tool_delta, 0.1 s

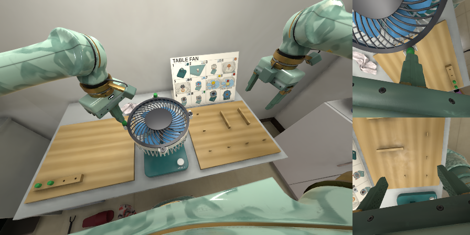R 301 294 321, 0 100 0, 33 -1 -94, 92. L -192 319 241, 0 100 0, -47 0 -88, 0. Base. Camera 1365, 0 79 61, 100 0 0

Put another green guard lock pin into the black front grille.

R500501499500500500500 L480529489500502498525 B500500500
